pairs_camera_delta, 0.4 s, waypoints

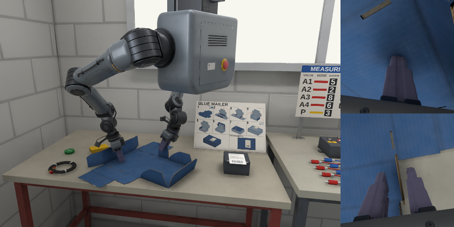R -38 184 1380, -38 78 49, 57 -21 79, 29. L -261 245 1344, 25 91 33, -28 -26 92, 0. Base. Camera 599, 0 -97 -26

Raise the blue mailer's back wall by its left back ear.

R: position x=+1 y=+1 z=-2 grip=-7 | L: position x=+1 y=+12 z=-4 rotation rx=-0.6 ry=-0.1 rz=-0.1 | base forward=+0 left=+0 turn_left=+0.0
